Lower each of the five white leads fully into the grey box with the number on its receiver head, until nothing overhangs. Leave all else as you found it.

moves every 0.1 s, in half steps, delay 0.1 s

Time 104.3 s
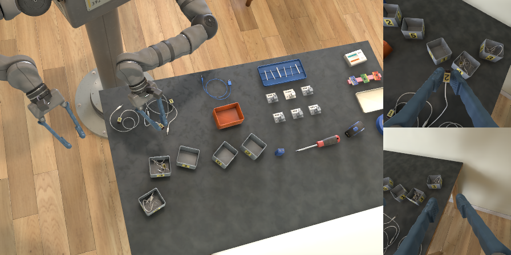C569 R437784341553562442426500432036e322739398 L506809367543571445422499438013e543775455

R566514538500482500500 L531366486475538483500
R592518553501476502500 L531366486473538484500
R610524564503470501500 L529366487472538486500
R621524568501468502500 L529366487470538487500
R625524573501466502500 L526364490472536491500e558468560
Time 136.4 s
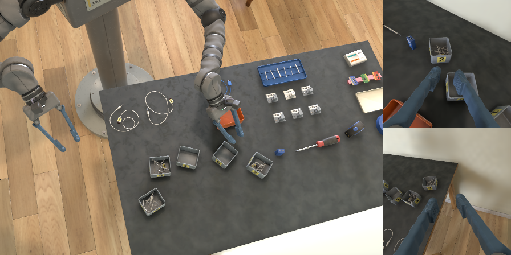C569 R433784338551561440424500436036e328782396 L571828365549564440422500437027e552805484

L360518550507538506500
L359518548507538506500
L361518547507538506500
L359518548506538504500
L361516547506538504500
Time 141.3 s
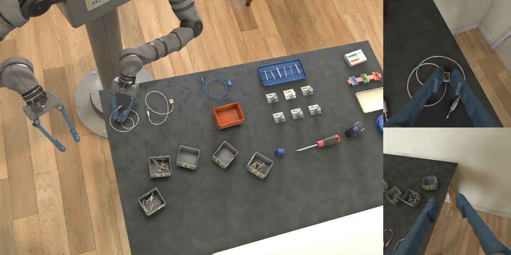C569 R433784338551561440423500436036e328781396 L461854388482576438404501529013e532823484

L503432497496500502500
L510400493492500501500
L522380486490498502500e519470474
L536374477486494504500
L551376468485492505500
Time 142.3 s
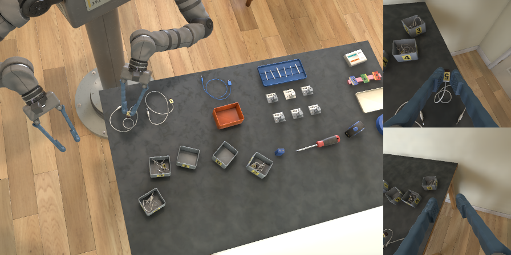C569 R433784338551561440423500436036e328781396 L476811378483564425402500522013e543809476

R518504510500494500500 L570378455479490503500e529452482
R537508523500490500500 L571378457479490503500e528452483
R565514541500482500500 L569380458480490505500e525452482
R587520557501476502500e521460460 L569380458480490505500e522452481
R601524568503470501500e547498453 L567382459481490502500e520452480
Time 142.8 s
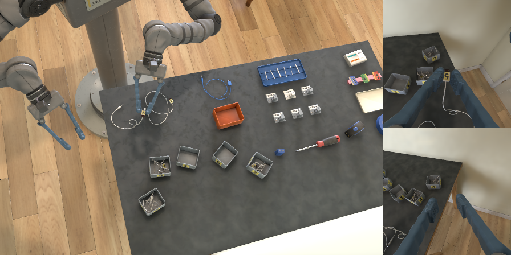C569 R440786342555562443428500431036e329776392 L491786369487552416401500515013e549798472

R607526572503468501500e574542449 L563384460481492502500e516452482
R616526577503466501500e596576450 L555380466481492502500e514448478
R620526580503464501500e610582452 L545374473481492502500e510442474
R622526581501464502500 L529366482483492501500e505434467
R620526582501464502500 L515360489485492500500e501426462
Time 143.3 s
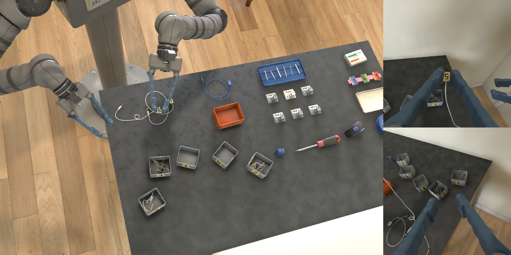C569 R460791356564563456444500417036e343786384 L502763362491542410400500509013e551789468

R617526579500466500500 L506362495487492499500e498422461
R608524574500468500500 L504368498487492501500e495422465
R586520560500474500500 L500394500489494500500e495438474
R564514544500480500500 L500424500491496500500
R535508524 L498456501
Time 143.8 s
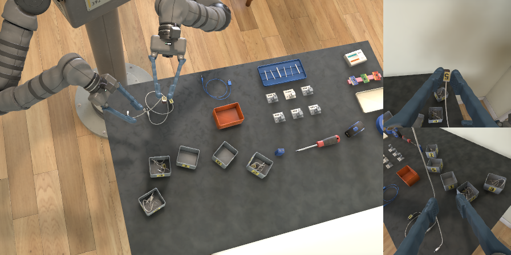C569 R485796372572564474466499406036e370800378 L504734360497532405400500504013e551771460

R516504510
hold
hold
hold
hold
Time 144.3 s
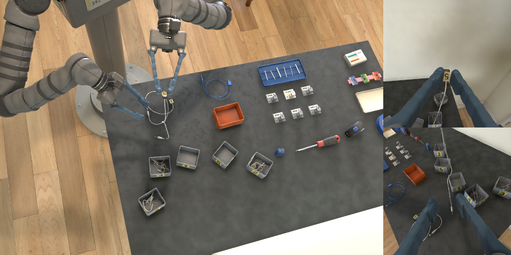C569 R489797374573564476469500405036e372801378 L504730360497531405400500503013e551770459

hold
hold
hold
hold
hold
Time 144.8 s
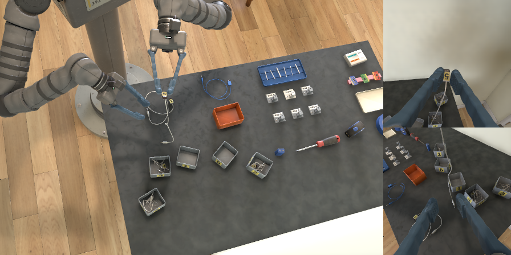C569 R489797374573564476469500405036e372801378 L504730360497531405400500503013e551770459

hold
hold
hold
hold
hold
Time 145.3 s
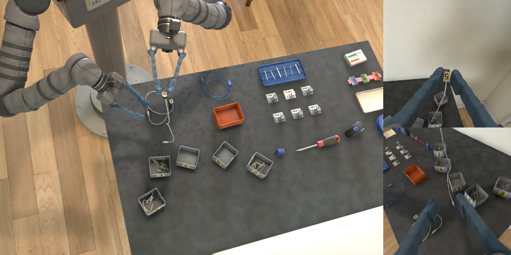C569 R489797374573564476469500405036e372801378 L504730360497531405400500503013e551770459

hold
hold
hold
hold
hold
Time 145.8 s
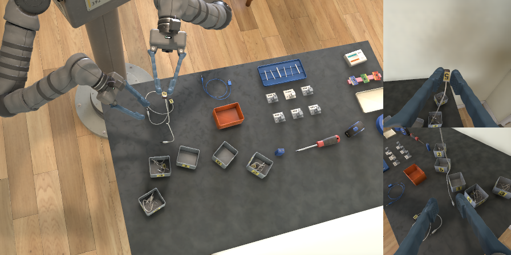C569 R489797374573564476469500405036e372801378 L504730360497531405400500503013e551770459

hold
hold
hold
hold
hold
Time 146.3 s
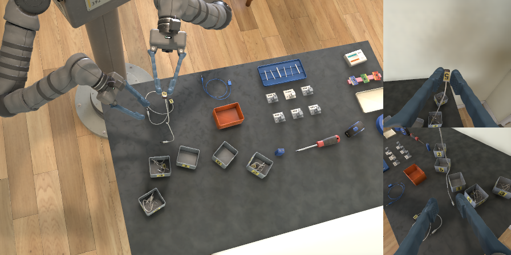C569 R489797374573564476469500405036e372801378 L504730360497531405400500503013e551770459

R513502494
R527506488
R551512477
R571516468
R585518464e583522500
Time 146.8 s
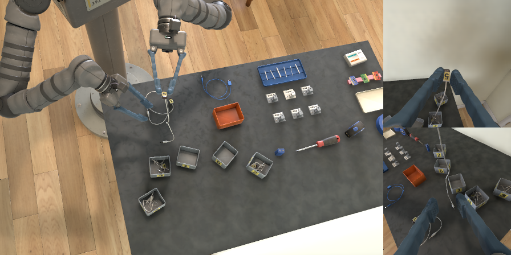C569 R494798372573564476469500405036e378802377 L504730360497531405400500503013e551770459

R588518462500500500500e587520502
R576516468
R556510474
R533506485
hold
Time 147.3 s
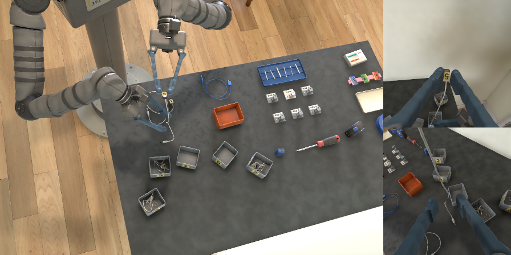C569 R509802365573564477470500405036e392805377 L504730360497531405400500503013e551770459

hold
R500500500500500500464
hold
hold
hold
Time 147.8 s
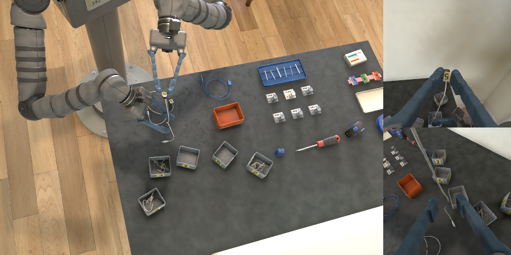C569 R511802365573564477470500405032e393805377 L504730360497531405400500503013e551770459

hold
hold
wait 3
R500498500 L504500498
R500492500499500498500 L511502495
R500476500498500496500 L532506483503504501500
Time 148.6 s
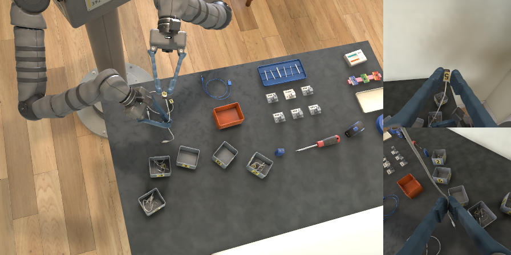C569 R511802365573564477470500405000e393805377 L504730360497531405400500503013e551770459

R500456500498500495500 L555512471503506501500
R502434499499500492500e510476484 L583516456504510500500e518512520
R502418499498500490500e516470482 L605522446504512500500e518514520
R500408500498500490500e517466479 L614530442506514499500e515512519
R500404500497500488500e516460477 L615542444506514499500
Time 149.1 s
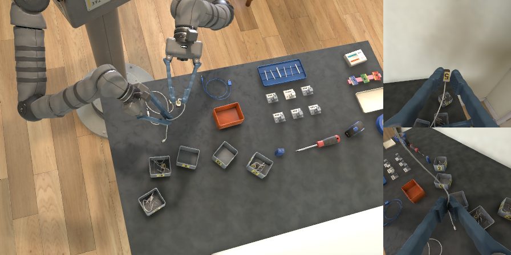C569 R511792365576561476469500405000e394801375 L516732354492534406400500508013e553771462

R500402500497500488500e516458477 L601564452506514499500
R500402500497500488500e518456477 L587588460506514499500
R500402500497500488500e519456478 L571608472508514499500
R500402500495500489500e520454480 L554620480510512498500
R500404500497500488500e518454481 L528628494510510498500
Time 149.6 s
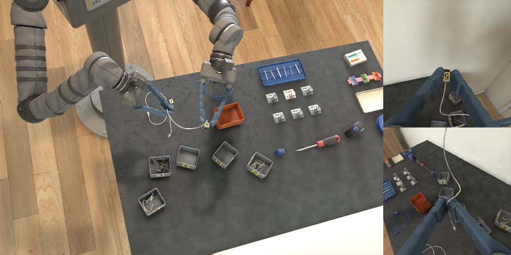C569 R511770365581553474469500405000e398791370 L538749343481539410402500520013e555778467

R500410500495500489500e519456483 L502632504512508497500
R500428500 L477632517512504497500
R500446500497500493500 L457628526512502497500
R500468500 L443626534512500497500
L435622540512500497500
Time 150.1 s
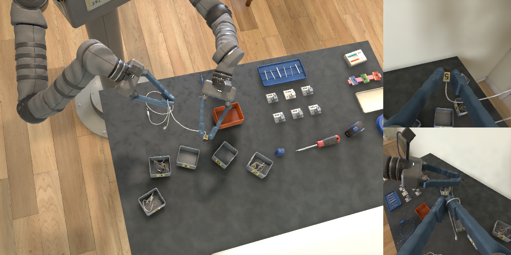C569 R511754365584547473469500405000e401783367 L536776345479547414403500524013e554792473

L428618544512500497500e481572540
L425612547511502500500e477572537
L427604546511502500500
L432594544508500499523
L449572532508500499500
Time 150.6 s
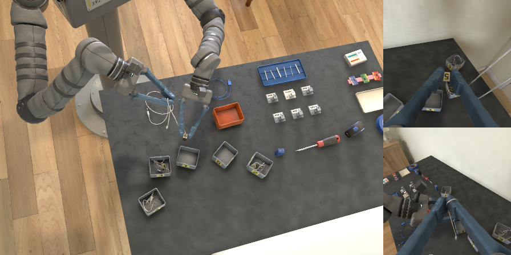C569 R511753365584547473469500405000e401783367 L521800355480553418403500524013e550806481

L464552523
L485534511
L494524507
L498502514
L499492531
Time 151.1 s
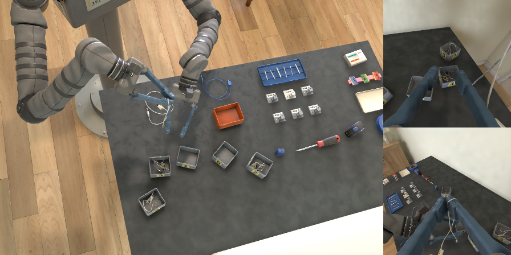C569 R511752365584546473469500405000e401783367 L516809359480556419403500524036e548809483

L498482563e521508541
L498470587500500500514e529504555
L493446591502500499500e536488545
L489424582504500498500e543466522
L486402557e542442490
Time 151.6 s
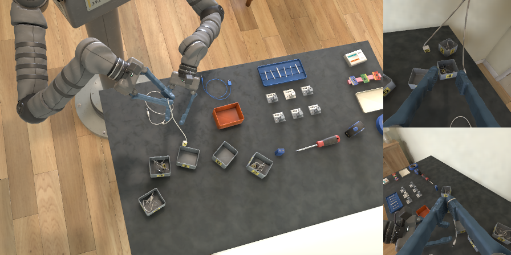C569 R511752365584546473469500405000e401783367 L515802373480556419403500524036e554809492

L484396538506502499500e539426469
L487408519e529430463
L490434511e521444469
L494464505504500498500e511468482
L499484503502500499500
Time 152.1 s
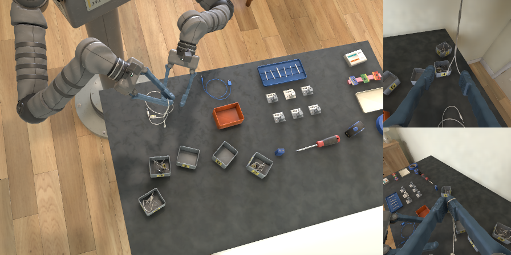C569 R511753365584547473469500405000e401783367 L512784380480558421403500524050e560797487

L500494500
hold
hold
hold
hold
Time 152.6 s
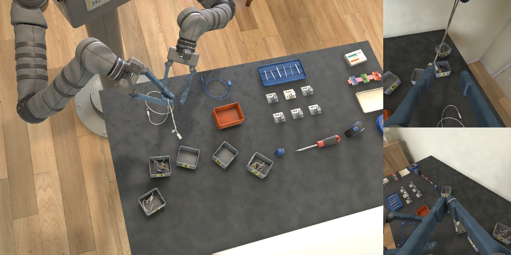C569 R511753365584547473469500405000e401783367 L512783380481559421403500524050e561796487

hold
hold
hold
hold
hold
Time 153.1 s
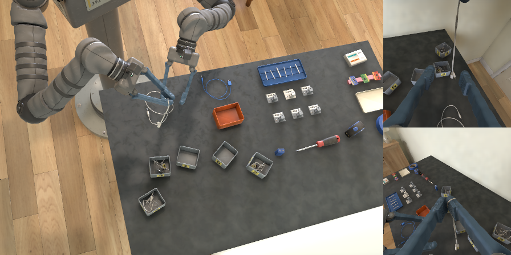C569 R511753365584547473469500405000e401783367 L512783380481559421403500524050e561796487

hold
hold
hold
hold
hold
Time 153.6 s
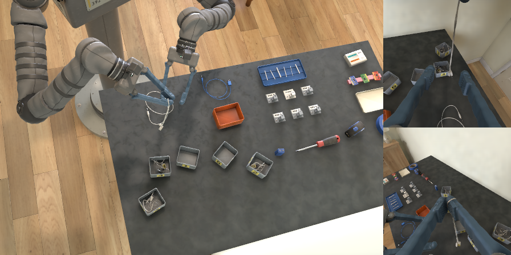C569 R511753365584547473469500405000e401783367 L512783380481559421403500524050e561796487

hold
hold
hold
hold
hold
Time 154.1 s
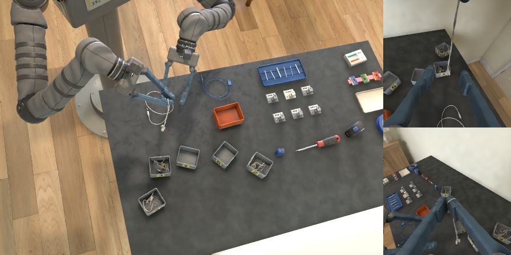C569 R511753365584547473469500405000e401783367 L512783380481559421403500524050e561796487

hold
hold
hold
hold
hold
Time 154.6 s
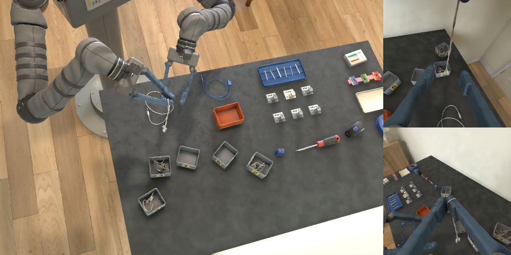C569 R511753365584547473469500405000e401783367 L512783380481559421403500524050e561796487

hold
hold
hold
hold
hold
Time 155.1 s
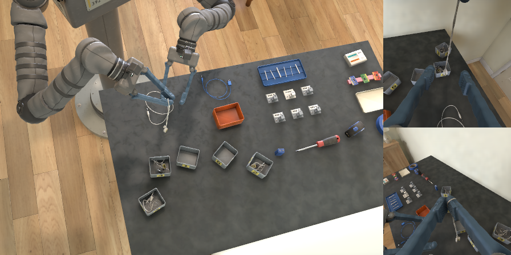C569 R511753365584547473469500405000e401783367 L512783380481559421403500524050e561796487

hold
hold
hold
hold
L497502488502500499496
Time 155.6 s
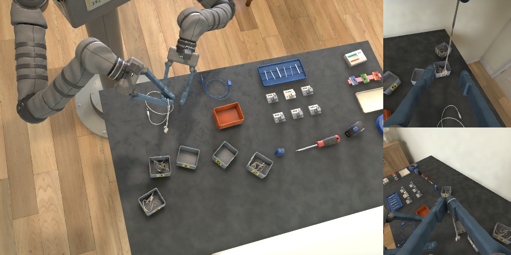C569 R511753365584547473469500405000e401783367 L512783380481559421403500524050e561796487

L490504474504500498500
L482508447506500499500
L477510429508500499500
L475510426508500499500
L478508437507500497500
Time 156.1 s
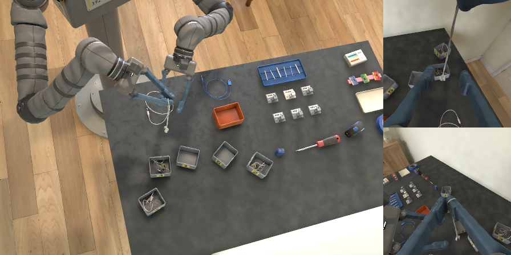C569 R511753365584547472469500405000e401783367 L509785371481562424403500524050e558794480

L486506458e474492461
L494502476
hold
L499500498500500500460
L500500500500500500460
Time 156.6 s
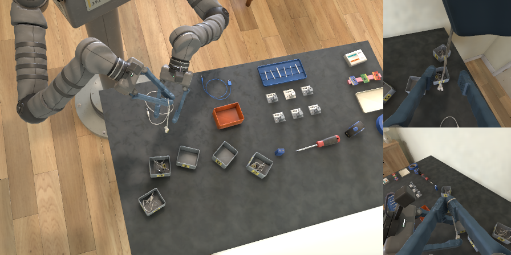C569 R511753365584547473469500405000e401783367 L507786364481564426403500524041e553792472

R498502496 L500500500498500501470
R494512481 L500500500495500502500
R486524460 L500500500488500503500
R475542430 L499498498478500505500
R466558410e447550519 L499498498472500506500
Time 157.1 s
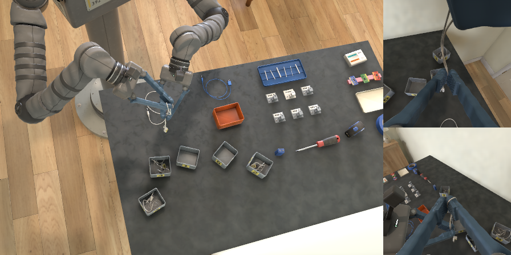C569 R509756359584547473469500405000e397786368 L507785364480560422403500525000e552795474

R463576403e444560527 L499498498467500509500
R465590408e447566533 L499498498465500509500
R473608425500500500500e452570539 L500498500463500510500
R478620442e456572544 L500498500463498510500
R489630470e464576551 L500498500464498508500
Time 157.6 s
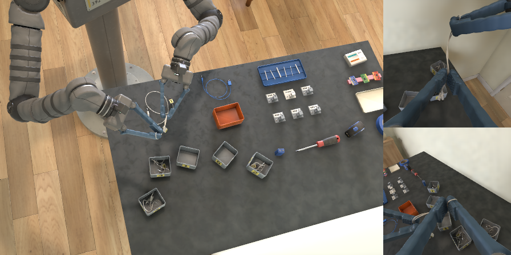C569 R502775341584547474470500405000e386800374 L507785364477537410403500525000e548810484

R497632493e471576557 L500498500468498508500
R507630521e480578562 L500498500476500504500
R515624544e488576565 L500498500484500503500
R522610569e495572566 L501496502490500502500
R526596582499502503528e504568566
